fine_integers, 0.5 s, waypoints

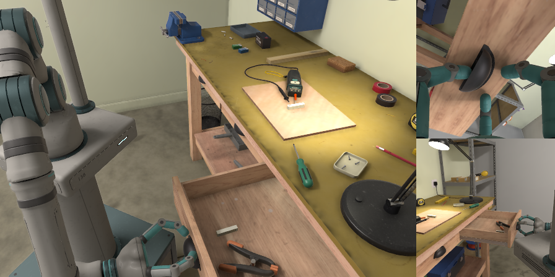R 509 -77 63, 71 71 0, 0 0 100, 57, tips 0 -37 170, 34 20 169, -34 19 169. Camera 746 -470 765, -34 72 -61, 90 43 0
50877,-7671,6260,7313,17559,17614,5715,0,-3704,16985,3373,1972,16874,-3389,1933,16871

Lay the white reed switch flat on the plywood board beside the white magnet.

47399,-10753,7461,7238,18730,16844,5850,0,-3917,16950,3373,1998,16867,-3397,1925,16881
